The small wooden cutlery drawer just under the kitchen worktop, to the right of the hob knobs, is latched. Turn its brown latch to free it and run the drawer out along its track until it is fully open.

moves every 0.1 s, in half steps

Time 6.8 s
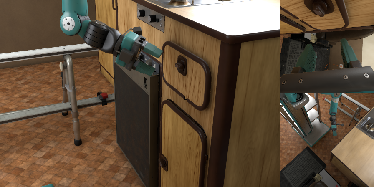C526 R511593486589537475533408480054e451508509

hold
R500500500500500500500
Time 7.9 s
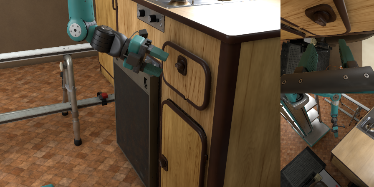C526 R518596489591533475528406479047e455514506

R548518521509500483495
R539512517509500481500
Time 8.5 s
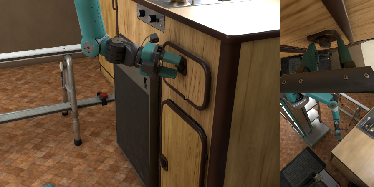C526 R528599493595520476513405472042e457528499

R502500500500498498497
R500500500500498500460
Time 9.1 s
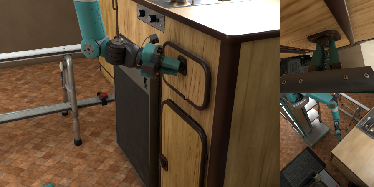C526 R528600493595519477512405472011e457529499

hold
R500496502506500502500
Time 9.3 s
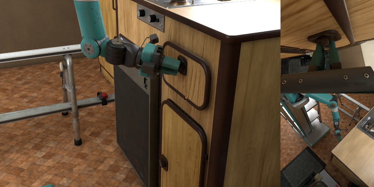C526 R528600493595519477512405472012e457529499

R500498502514500505500
R500498502523500510500
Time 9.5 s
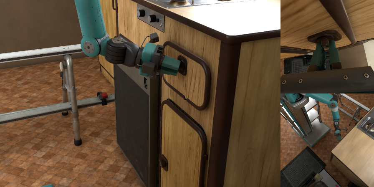C526 R528600493595522478514407467012e458526500

R500500502531502514500
R500500502533506518500
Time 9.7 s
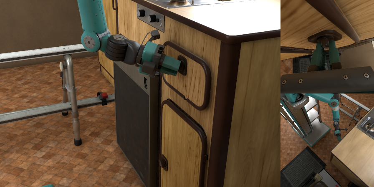C526 R528600493594529481519412457012e460521501

R498500502531512520508
R498500502528516524500
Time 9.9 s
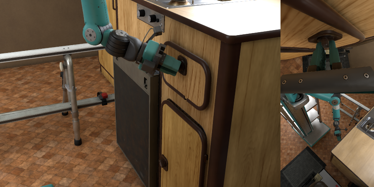C526 R528600494591538482523419446012e463515502

R498500502526516526500
R498500502526516524500
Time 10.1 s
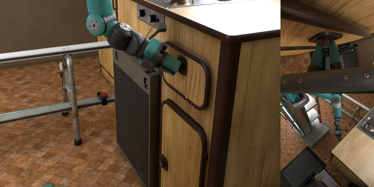C526 R528601494585549481527427437012e466508502

R498500502524516526500
R498500502522514529500
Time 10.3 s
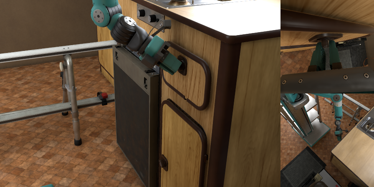C526 R527601494578559481531437429012e469501502

R498500502522514529500
R498500502520512531500
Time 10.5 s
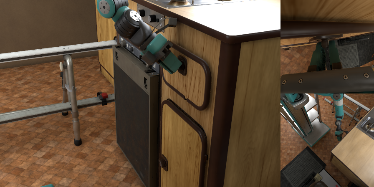C526 R527601494571569483533446423012e473495500

R498500502520512531500
R498500502520510531500
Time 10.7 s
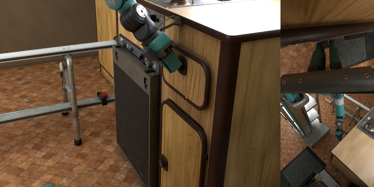C526 R527601495561578485535456417012e478489497

R498502502520508533500
R498502502522508533500
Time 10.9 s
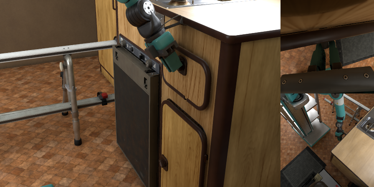C526 R526600495551585490537467413012e482484493

R498502502524506532500
R498502502524504530500
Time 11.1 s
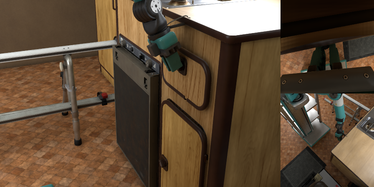C526 R526600495541591497539480410012e487480487

R498502502524504528490
R498502502519502521500
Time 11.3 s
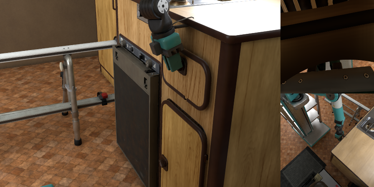C526 R526600495531595505539492408012e492478482

R500502502515502513500
R500502502509502507500
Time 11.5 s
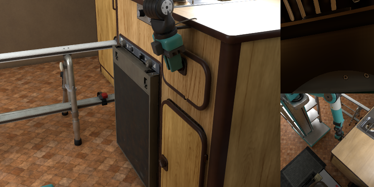C526 R526600495527596510539499408012e494477479

hold
R500502502500500504500
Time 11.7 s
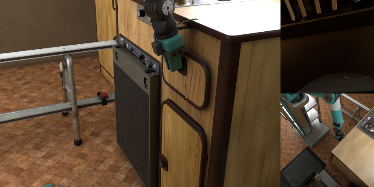C526 R526600495526596512540500408012e495477478

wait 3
R496502500
R486502495
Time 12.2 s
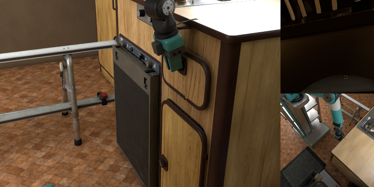C526 R526600495526596511540500408012e495477478

R467502488
R442502478
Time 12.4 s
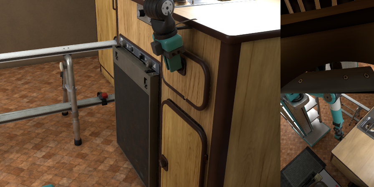C526 R524600494526596512539500408012e494477478

R422502467
R407502462
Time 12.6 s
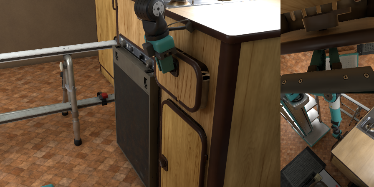C526 R517600491527596512539500408012e493475479

R397502457
R389502454
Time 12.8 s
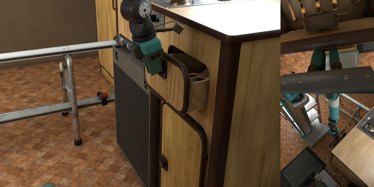C526 R508600487527595512539501408012e491474481

R384502452
R385502454498500504500
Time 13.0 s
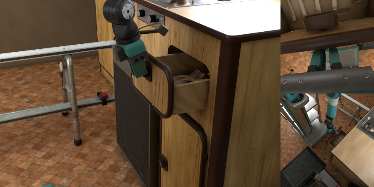C526 R496600483527595512539501408012e489475485

R389502456
R391502457
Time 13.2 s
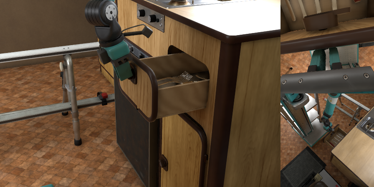C526 R485600478528595512539500408012e485478490

R403502461
R411502466
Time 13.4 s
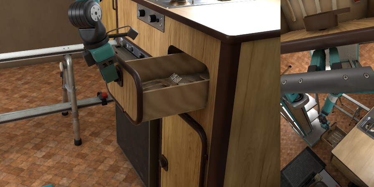C526 R476600474528595512539500408012e479482495

R424502471498500504500
R436502474498498504500
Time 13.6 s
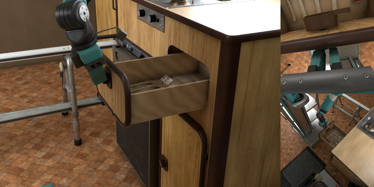C526 R469600471528595512539500408012e472486501

R448502479
R459502485
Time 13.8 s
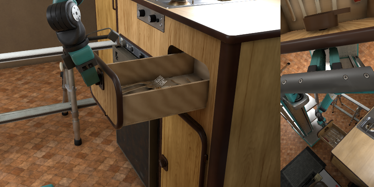C526 R465600469528595512539500408012e466489504

R467502488
R473500490
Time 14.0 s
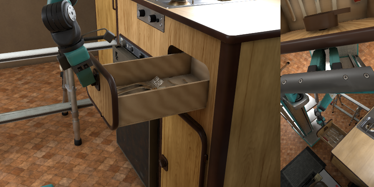C526 R462600468528595512539500408012e462491506

R479500493
R486500495
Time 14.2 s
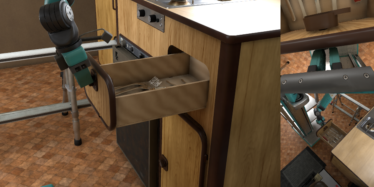C526 R461600467528595512540500408012e460492507

hold
hold
R490500497500498502540
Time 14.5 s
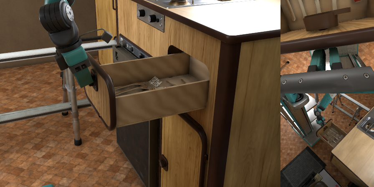C526 R461600467528595512540500408012e460492507

R492500499500498502540
R490502497500498502540
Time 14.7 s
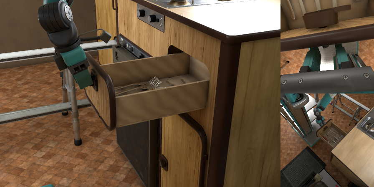C526 R460600467527595512540500408044e460492507

R483504493500498502540
R471504488500500500532
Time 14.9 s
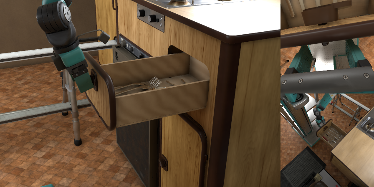C526 R459601467526596512541501409083e458493508

R461506483500500500500
R448508476
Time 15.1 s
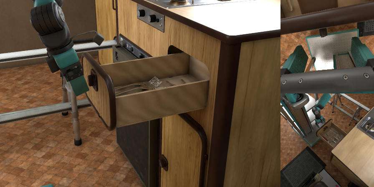C526 R454601465526596512541500409094e447498512

R442510474
R450508479
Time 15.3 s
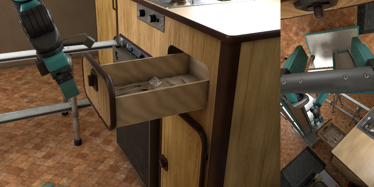C526 R448602462526596512541500409094e426506513

R471506486
R485502491
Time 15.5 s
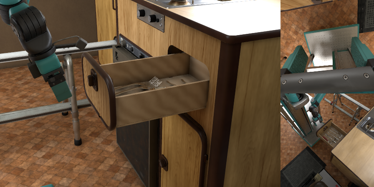C526 R444603460526596512541500409094e412510512

R496500498
R498500500
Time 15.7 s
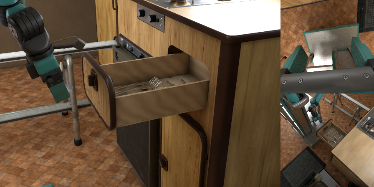C526 R444603460526596512541500409094e410511511

hold
hold
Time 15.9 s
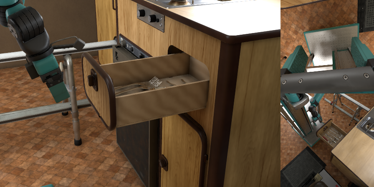C526 R444603460526596512541501409094e409511511

hold
hold
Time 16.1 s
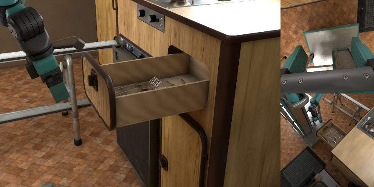C526 R444603460526596512541501409094e409511511

hold
hold
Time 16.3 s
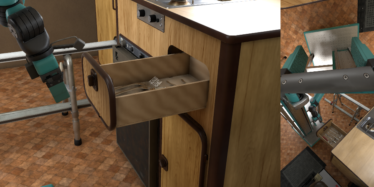C526 R444603460526596512541501409094e409511511

hold
hold
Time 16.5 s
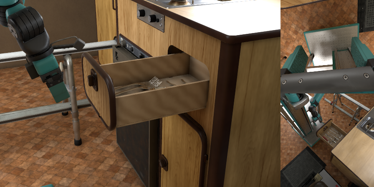C526 R444603460526596512541501409094e409511511

hold
hold
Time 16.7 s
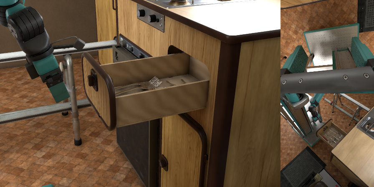C526 R444603460526596512541501409094e409511511

done
